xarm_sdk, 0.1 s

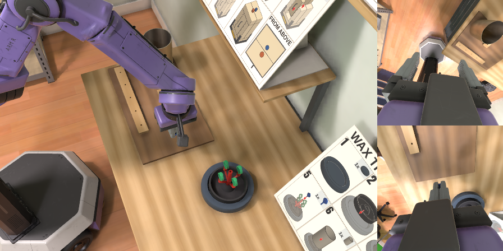R 350 -516 114, 5 14 -99, 92 -40 -1, 5. L 462 -52 309, 0 0 -100, 0 -100 0, 94. Base. Camera -30 -946 1010, 39 39 -84, 71 -71 0
right.set_servo_cartesian([350.4, -516.0, 113.8, -179.6, -8.5, 66.5])
right.set_gripper_position(44)
left.set_servo_cartesian([461.8, -51.5, 309.2, 179.9, 0.0, 0.1])
left.set_gripper_position(850)
base.move(0.0, 0.0, 0.0)

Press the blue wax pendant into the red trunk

right.set_servo_cartesian([357.3, -585.5, 135.6, -179.8, -8.1, 66.4])
right.set_gripper_position(0)
left.set_servo_cartesian([461.5, -51.6, 309.3, 180.0, -0.1, 0.1])
base.move(0.1, 0.0, 0.0)
